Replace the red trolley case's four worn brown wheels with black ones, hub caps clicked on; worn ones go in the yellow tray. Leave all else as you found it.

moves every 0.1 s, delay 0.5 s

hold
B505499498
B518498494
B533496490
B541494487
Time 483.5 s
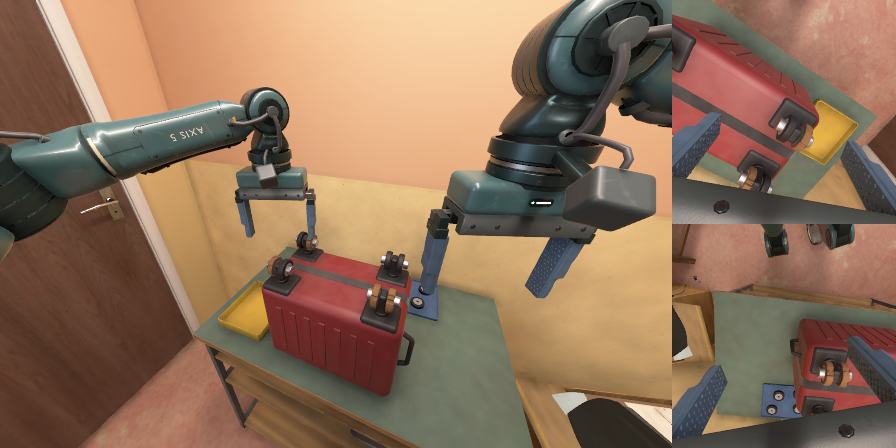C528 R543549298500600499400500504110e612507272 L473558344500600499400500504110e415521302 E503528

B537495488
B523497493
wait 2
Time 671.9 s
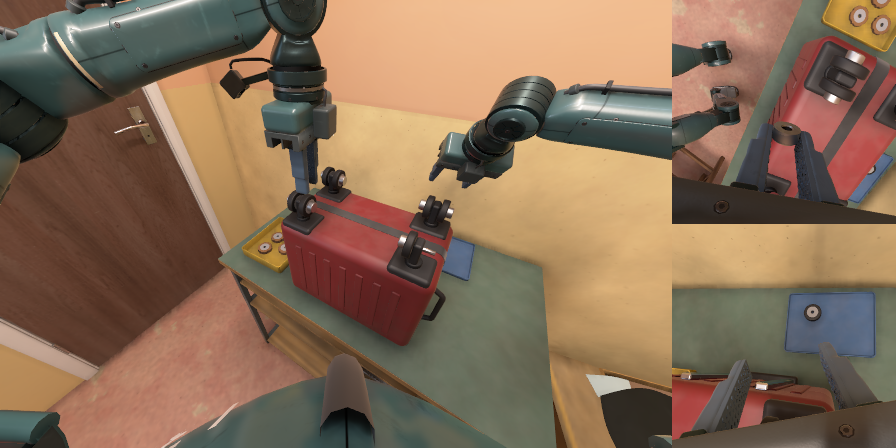C541 R567569367505580559597511478062e617523281 L489549330500600500534500594022e422513304 E502541

R512548526505493498500
R510550524505493497500
R509552521506493497500
R507553518506493497500
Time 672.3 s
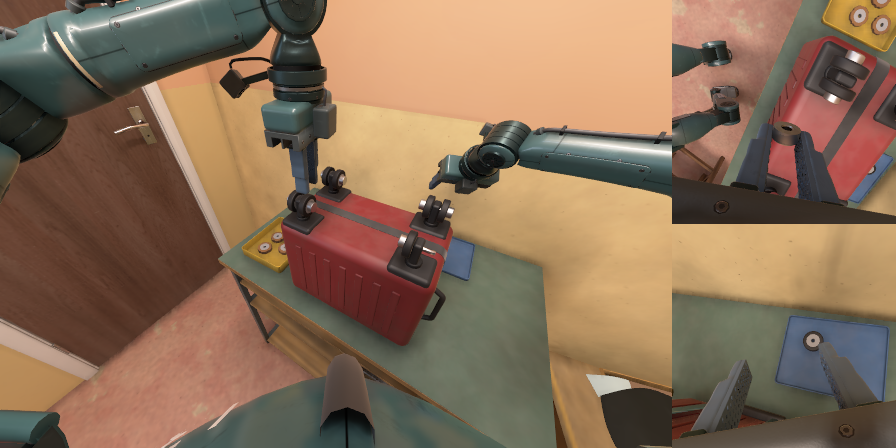C541 R576588384500575566599507491062e615531286 L490549330500600500534500594022e422513304 E502541

R505555514505494498500
R503554511504495498500
R501548507503497499500
R500539504
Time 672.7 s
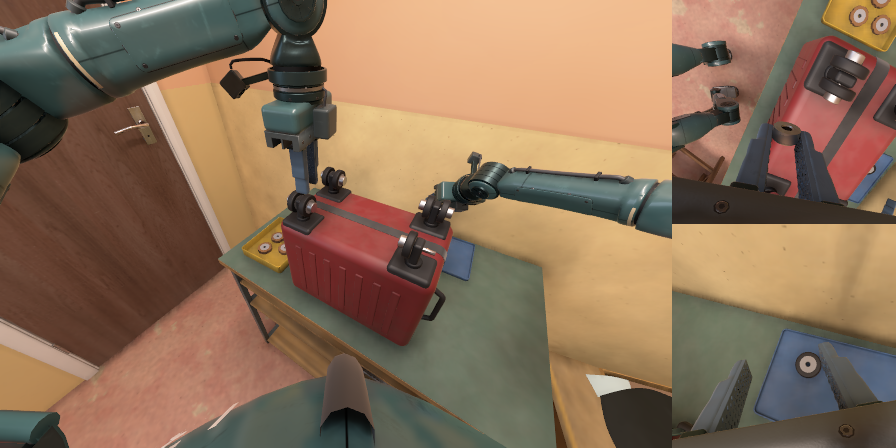C541 R581606393497572570600504500062e610543291 L489549330500600500534500594022e422513304 E502541

R499523502
hold
R499500501500500500500
R500500500
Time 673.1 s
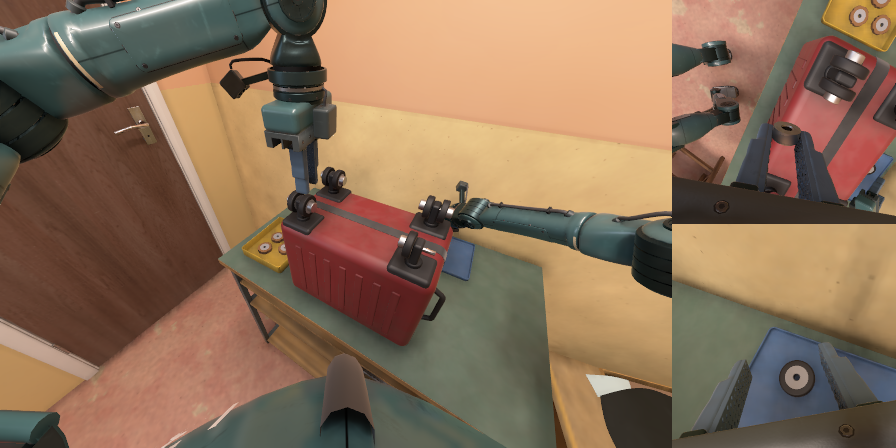C541 R583628398494567574600500508062e603556295 L489549330500600500534500594022e422513304 E502541

hold
hold
hold
R501512501500501500500
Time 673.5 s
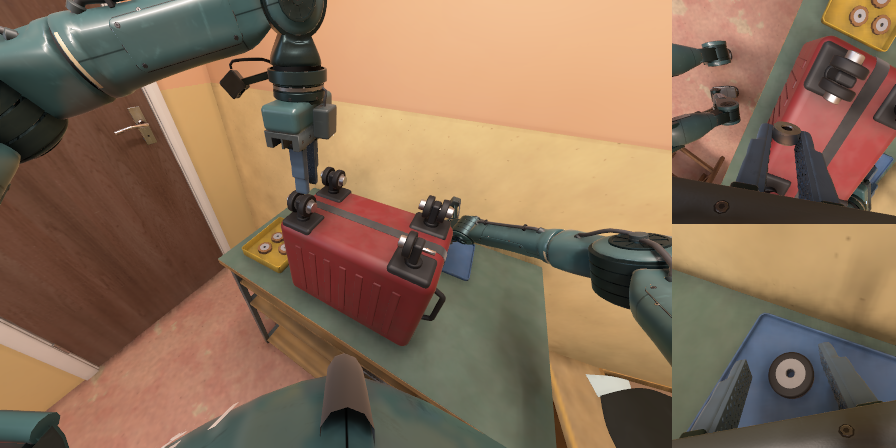C541 R583636399493567574600500509062e600560296 L489549330500600500534500594022e422513304 E502541

R501523502
R501526502
R501518503
R500511502
R499506501
